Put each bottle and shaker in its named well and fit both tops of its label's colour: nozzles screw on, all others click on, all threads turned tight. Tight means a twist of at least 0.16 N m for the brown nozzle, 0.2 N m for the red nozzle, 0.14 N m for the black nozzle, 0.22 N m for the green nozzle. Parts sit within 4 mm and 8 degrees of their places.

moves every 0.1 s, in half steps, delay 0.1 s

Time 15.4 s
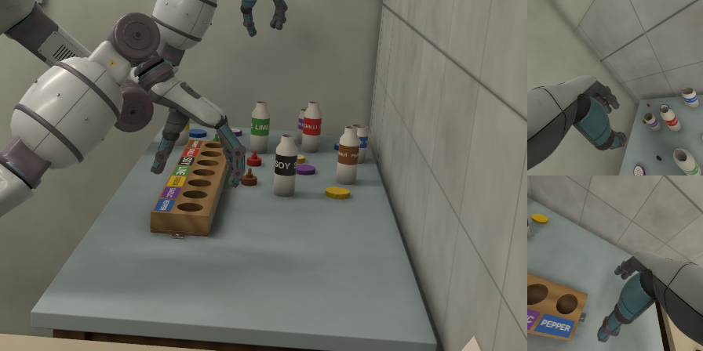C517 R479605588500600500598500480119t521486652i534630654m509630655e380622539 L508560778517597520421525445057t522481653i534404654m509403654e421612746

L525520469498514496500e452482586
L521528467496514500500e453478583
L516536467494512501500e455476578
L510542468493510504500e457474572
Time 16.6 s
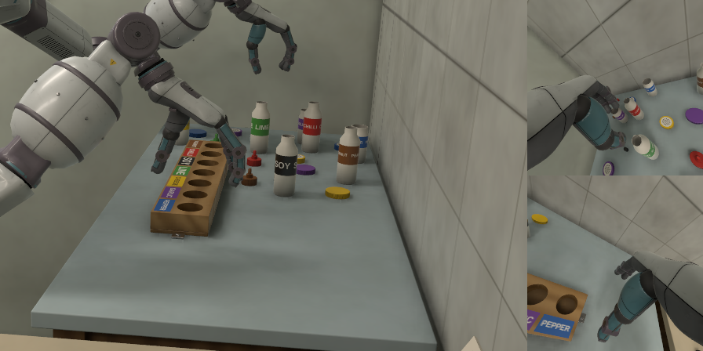C517 R479605588500600500598500480119t521486652i534630654m509630655e380622539 L512584760509599507410511458057t522481653i534404654m509403654e396594789

L486534491493500508500e483476524
L487528493495500507500e486478521
L488524495495500507500e489482517
L492516497e491484514
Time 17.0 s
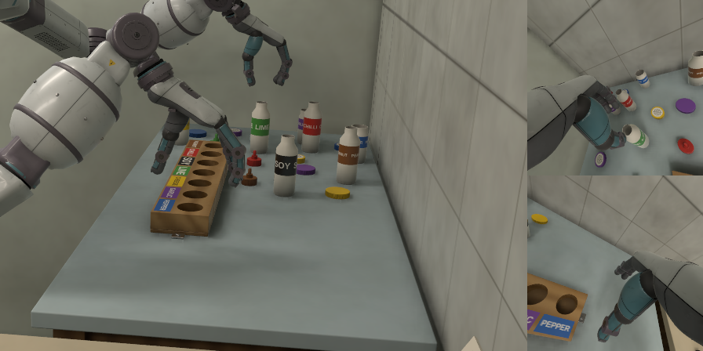C517 R479605588500600500598500480119t521486652i534630654m509630655e380622539 L509592758503600502409504458057t522481653i533404654m509403654e392589795

L495512498497500504500e495492507
hold
L500500500
hold
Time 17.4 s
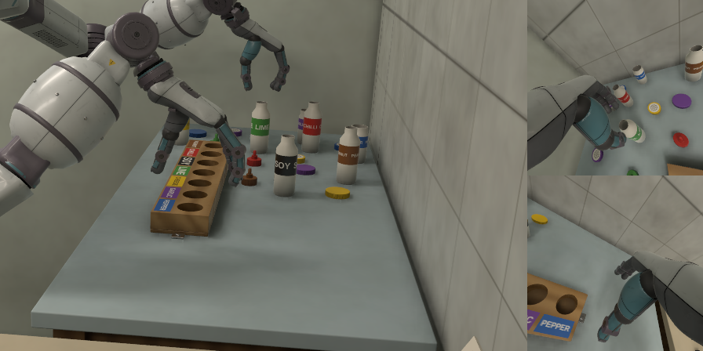C517 R479605588501600500598499480119t521486652i534630654m509630655e380622539 L508595757500600500409500458057t522481653i533404654m509403654e390587797

hold
L500520500
L500540500
L500558500500498500500
L501564502
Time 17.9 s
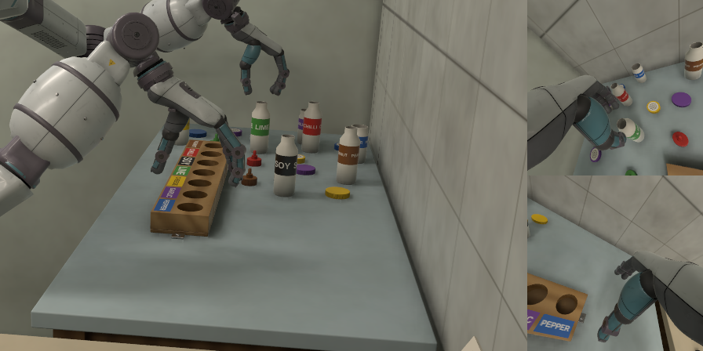C517 R479605588501600500598499480119t521486652i534630654m509630655e380622539 L508597757500600500409500458057t522481653i533404654m509403654e389589796

L500566500
L500560500
L500544500
L500530500
